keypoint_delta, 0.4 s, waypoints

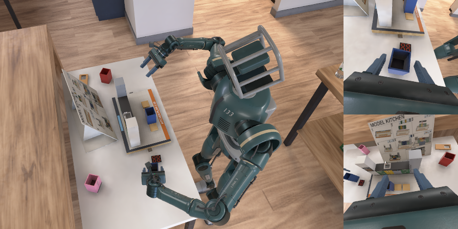R -123 1107 1133, -69 64 -35, -46 -1 89, 68. L -69 1324 643, -7 65 76, 100 0 9, 76. Base. Camera 1411, 2 80 60, 100 -2 0

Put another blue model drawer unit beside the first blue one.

R500500500 L499515513501501498501500499 B500500500
